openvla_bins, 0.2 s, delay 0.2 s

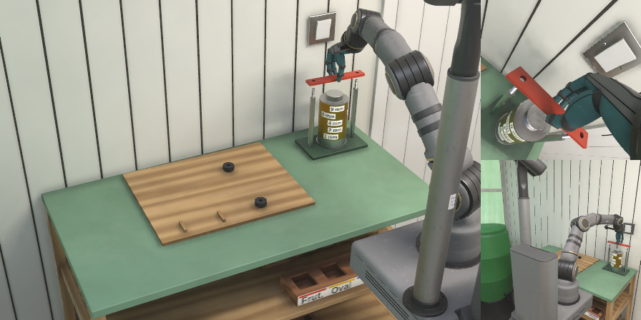R 260 -232 2016, 0 85 53, -39 -49 78, 21, tips 13 22 104, 18 55 105, 3 56 106. Base. Camera 1096, -1 -85 -53

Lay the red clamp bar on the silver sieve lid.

128 133 131 128 128 128 18 128 128 128 128 128 128 128 128 128 128 128 128
